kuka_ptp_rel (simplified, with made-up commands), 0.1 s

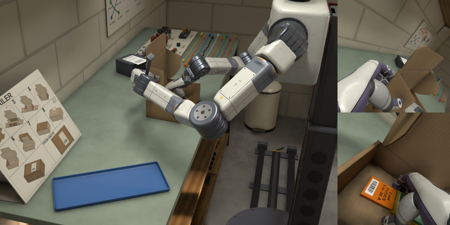R joints 24 21 -52 107 0 -85 59, 503 -67 857, 2 1 -100, 100 -10 1, 76, tips 14 0 124, 21 91 126, 4 91 125, -12 93 122, -28 94 107. L joints 43 36 -53 87 112 -34 15, 577 18 1023, -27 -90 -35, -96 29 -2, 42, tips 13 -14 124, 21 -70 125, 4 -73 126, -13 -71 122, -27 -73 109. Torso joints 774. Base. Camera 100 1541 1704, 22 -85 -47, -97 -26 1

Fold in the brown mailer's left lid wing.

R: GRIP(73.8)
L: PTP_REL {A1 0.64, A2 0.71, A3 -1.75, A4 1.57, A5 -3.11, A6 3.16, A7 4.21}
L: GRIP(36.9)
L: SET_index({index_x 0.0, index_y 1.3, index_z 0.0})
L: SET_middle({middle_x 0.0, middle_y 1.8, middle_z 0.3})
L: SET_ring({ring_x 0.0, ring_y 1.5, ring_z 0.0})
L: SET_little({little_x 0.0, little_y 1.4, little_z 0.0})
